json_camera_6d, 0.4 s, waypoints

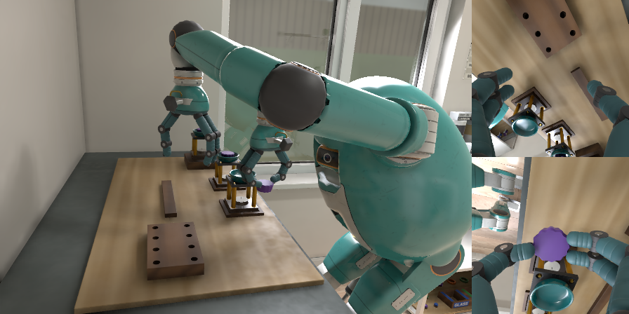R 69 66 811, -5 96 28, -87 10 -48, 33, tips 0 -25 129, 12 25 130, -12 25 130. L -104 -8 738, -4 96 28, -92 -15 37, 90, tips 0 54 146, 12 -53 147, -12 -53 147. Base. Camera 407, 5 -96 -28
{"right": {"position": [0.069, 0.066, 0.811], "rotation": [0.490, 0.265, -0.831, -0.871, 0.095, -0.483], "gripper": 0.033, "thumb": [0.000, -0.025, 0.129], "index": [0.012, 0.025, 0.130], "middle": [-0.012, 0.025, 0.130]}, "left": {"position": [-0.104, -0.008, 0.738], "rotation": [-0.396, 0.243, -0.885, -0.917, -0.149, 0.369], "gripper": 0.090, "thumb": [0.000, 0.054, 0.146], "index": [0.012, -0.053, 0.147], "middle": [-0.012, -0.053, 0.147]}, "base": [0.000, 0.000, 0.000]}

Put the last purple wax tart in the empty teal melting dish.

{"right": {"position": [0.035, 0.017, 0.868], "rotation": [0.497, 0.269, -0.825, -0.867, 0.104, -0.488], "gripper": 0.018, "thumb": [0.000, -0.023, 0.128], "index": [0.012, 0.022, 0.129], "middle": [-0.012, 0.023, 0.129]}, "left": {"position": [-0.104, -0.008, 0.738], "rotation": [-0.396, 0.242, -0.886, -0.917, -0.149, 0.370], "gripper": 0.090, "thumb": [0.000, 0.054, 0.146], "index": [0.012, -0.053, 0.147], "middle": [-0.012, -0.053, 0.147]}, "base": [0.000, 0.000, 0.000]}
